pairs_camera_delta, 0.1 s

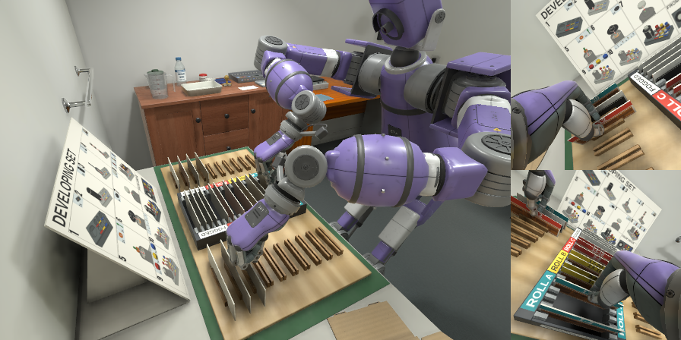R 37 30 746, -2 86 51, -96 13 -26, 0, tips 16 38 124, 18 49 125, 6 45 63, -10 43 56. L -15 175 529, 0 85 52, 90 -23 37, 3, tips 15 -34 124, 16 -59 125, 6 -43 74, -10 -40 66. Base. Camera 1348, 0 -85 -52

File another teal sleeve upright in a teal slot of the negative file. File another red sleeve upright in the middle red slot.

R: position x=+0 y=+2 z=-1 rotation rx=+0.6 ry=-0.5 rz=+0.2 thumb thumb_x=+2 thumb_y=+13 thumb_z=-4 index index_x=+1 index_y=-4 index_z=-2 middle middle_x=+0 middle_y=+0 middle_z=+0 ring ring_x=+0 ring_y=+0 ring_z=+0 | L: position x=+0 y=+1 z=+0 grip=+1 thumb thumb_x=+0 thumb_y=+1 thumb_z=+0 index index_x=-1 index_y=+0 index_z=+0 middle middle_x=+0 middle_y=+0 middle_z=+0 ring ring_x=+0 ring_y=+0 ring_z=+0
